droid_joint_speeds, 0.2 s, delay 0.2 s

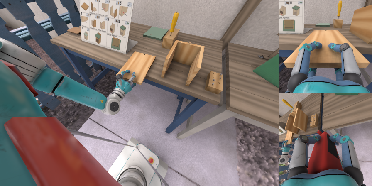R joints -18 56 -12 124 -132 29 -12, 378 -329 1022, 72 41 -56, -39 -43 -81, 34, tips 0 -24 122, 22 0 122, 0 23 122, -25 0 122. L joints 14 27 -76 63 -75 -77 -86, 421 298 856, 98 21 1, 14 -69 71, 26, tips 0 20 124, 21 0 124, 0 -19 124, -20 0 123. Torso joints 644. Base. Head 35 55. Camera 135 41 1227, 47 33 -82, 57 -82 0

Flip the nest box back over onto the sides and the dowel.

[0.00, 0.00, 0.00, 0.00, 0.00, -0.01, 0.00, 0.85, 0.000, 0.000, 0.000, 0.000, 0.000, 0.000, 0.000, 0.000, 0.000, 0.000, 0.000, 0.000, 0.00, 0.00, 0.00, 0.00, 0.00, 0.00, 0.00, 0.80, 0.000, 0.000, 0.000, 0.000, 0.000, 0.000, 0.000, -0.019, 0.001, 0.013, 0.000, 0.001, 0.000, 0.000, 0.000, 0.00, 0.00, 0.00]
